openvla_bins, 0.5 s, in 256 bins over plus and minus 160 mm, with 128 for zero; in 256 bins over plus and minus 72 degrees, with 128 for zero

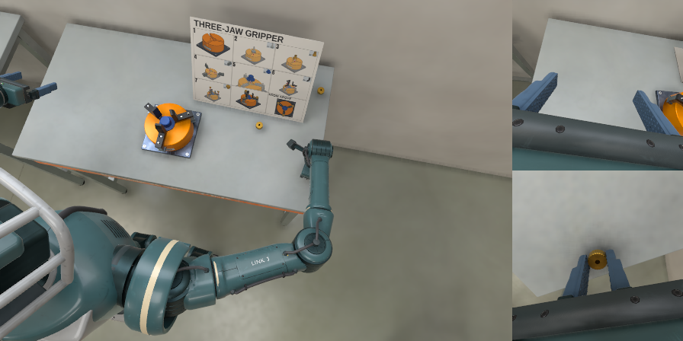R 182 0 1094, 1 27 96, 36 -90 25, 26. L -666 -269 947, 24 -51 83, 95 30 -9, 110. Base. Camera 1079, -1 -26 -97

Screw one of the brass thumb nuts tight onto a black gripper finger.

78 101 103 128 128 128 0 128 128 128 128 128 128 255 128 128 128
